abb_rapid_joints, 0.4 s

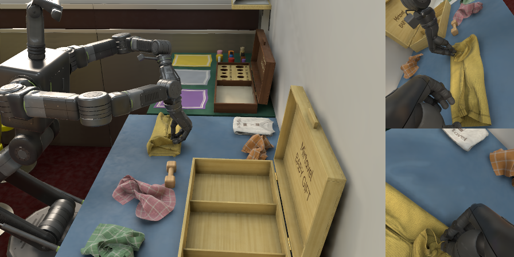R joints 104 20 -98 74 -92 74 -131, 582 -57 833, -41 1 -91, 90 12 -41, 0, tips 15 40 125, 23 50 126, 3 45 124, -12 47 122, -28 49 109. L joints 101 56 -85 100 105 -62 -21, 521 188 902, 0 0 -100, -45 89 0, 31, tips 15 -24 124, 21 -70 125, 4 -70 125, -13 -70 122, -28 -72 109. Torso joints 182. Base. Camera 767 -1340 1561, -8 88 -47, 100 8 -1
T_ROB_R: MoveAbsJ [104.2,20.0,-97.7,73.8,-91.6,74.4,-131.2], vmax, fine, tool0;
T_ROB_R: g_MoveTo 0.0;
T_ROB_R: Set_thumb [15.3,39.7,124.8];
T_ROB_R: Set_index [22.6,49.8,125.5];
T_ROB_R: Set_middle [3.4,45.2,124.5];
T_ROB_R: Set_ring [-12.3,46.6,122.0];
T_ROB_R: Set_little [-27.5,49.3,109.5];
T_ROB_L: MoveAbsJ [101.4,56.0,-84.6,100.4,104.9,-61.8,-21.2], vmax, fine, tool0;
T_ROB_L: g_MoveTo 30.7;
T_ROB_L: Set_thumb [14.9,-24.2,124.0];
T_ROB_L: Set_index [20.8,-69.8,125.3];
T_ROB_L: Set_middle [3.9,-69.9,124.9];
T_ROB_L: Set_ring [-12.7,-70.1,122.0];
T_ROB_L: Set_little [-27.9,-72.0,109.3];
Set_torso [182.1];
Set_base [0.0,0.0,0.0];

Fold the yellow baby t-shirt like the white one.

T_ROB_R: MoveAbsJ [104.0,20.3,-97.8,72.3,-91.6,74.5,-133.2], vmax, fine, tool0;
T_ROB_R: Set_thumb [19.4,73.7,107.8];
T_ROB_R: Set_index [18.4,30.5,116.6];
T_ROB_R: Set_middle [5.1,37.9,120.1];
T_ROB_R: Set_ring [-12.3,47.0,122.0];
T_ROB_L: g_MoveTo 30.4;
T_ROB_L: Set_thumb [15.0,-24.0,124.0];
T_ROB_L: Set_index [20.8,-69.9,125.3];
T_ROB_L: Set_middle [3.9,-70.0,124.9];
T_ROB_L: Set_ring [-12.6,-70.1,121.9];
T_ROB_L: Set_little [-27.8,-72.1,109.3];
Set_base [-0.1,0.2,0.0];
